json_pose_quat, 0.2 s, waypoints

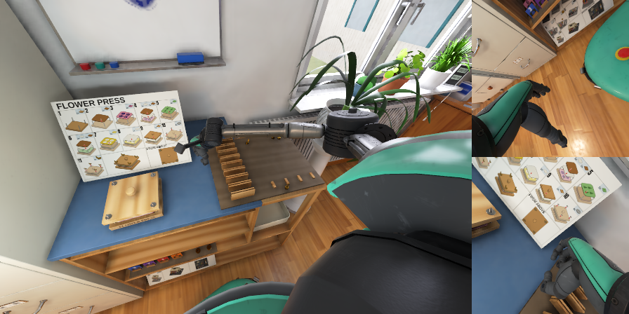R 550 -191 879, 0 -1 -100, 100 6 0, 14, tips 18 26 106, 18 67 107, 6 43 74, -10 41 66, -21 39 60. L 50 374 457, -34 19 -92, -94 -2 34, 96, tips 15 12 123, 21 -106 124, 4 -106 125, -13 -107 122, -28 -104 102. Base. Head -33 43. Camera 96 -45 1368, 58 -40 -72, -54 -84 3
{"right": {"position": [0.550, -0.191, 0.879], "rotation": [0.003, 0.687, 0.727, -0.006], "gripper": 0.014, "thumb": [0.018, 0.026, 0.106], "index": [0.018, 0.067, 0.107], "middle": [0.006, 0.043, 0.074], "ring": [-0.010, 0.041, 0.066], "little": [-0.021, 0.039, 0.060]}, "left": {"position": [0.050, 0.374, 0.457], "rotation": [0.056, 0.687, -0.699, -0.191], "gripper": 0.096, "thumb": [0.015, 0.012, 0.123], "index": [0.021, -0.106, 0.124], "middle": [0.004, -0.106, 0.125], "ring": [-0.013, -0.107, 0.122], "little": [-0.028, -0.104, 0.102]}, "base": [0.000, 0.000, 0.000], "head": [-0.571, 0.746]}

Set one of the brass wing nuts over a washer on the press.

{"right": {"position": [0.562, -0.246, 0.879], "rotation": [0.001, 0.685, 0.729, -0.002], "ring": [-0.010, 0.041, 0.065]}, "left": {"rotation": [0.055, 0.687, -0.699, -0.189]}, "head": [-0.568, 0.744]}
